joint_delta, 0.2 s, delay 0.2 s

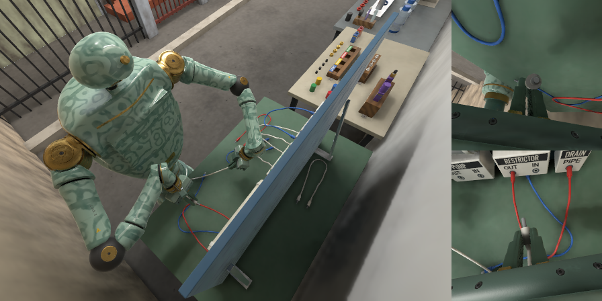R joints 72 32 -107 136 64 -111 141, 337 -94 977, 49 5 -87, 8 -100 -1, 12. L joints 59 41 -85 86 127 -91 104, 361 164 892, -44 -35 -83, 62 -78 0, 5. Torso joints 430. Base. Camera 647 -221 1859, -32 40 -86, 84 55 -6

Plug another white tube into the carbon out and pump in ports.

R456510557512517449486488 L512509497518504499511495 T485 B500500500
